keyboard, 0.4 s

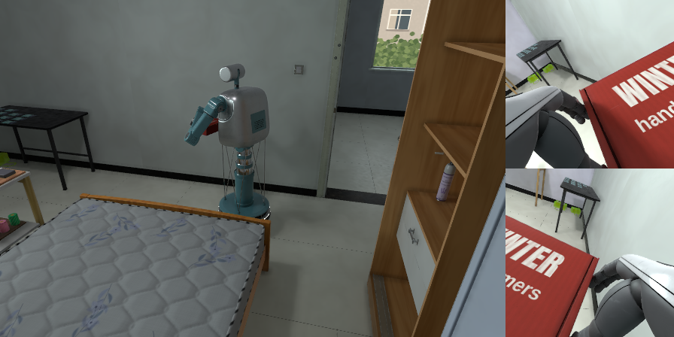R -301 887 2817, -21 94 -26, -77 0 64, 77, tips 12 2 125, 19 93 125, 4 95 126. L -449 889 2614, 16 95 25, 85 0 -53, 78, tips 12 -2 124, 19 -94 126, 4 -95 125. Base. Camera 1118, 1 44 90, 100 -1 0

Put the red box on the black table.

R> z5 L> z3 B 119 45 0.4
